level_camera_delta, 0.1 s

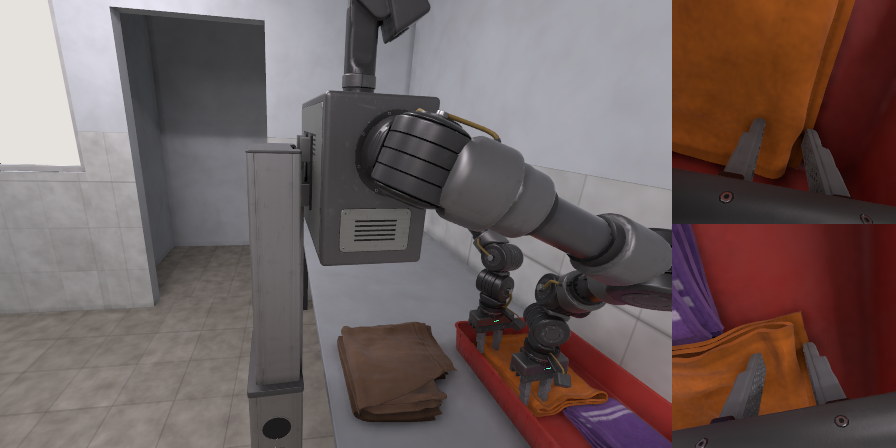R 503 612 610, 11 99 2, -98 11 -15, 38. L 474 611 788, 11 99 2, -98 11 -15, 38. Base. Camera 638, 1 30 95, 100 -4 0

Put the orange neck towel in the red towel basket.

R503501501500500500491 L502500501500500500492
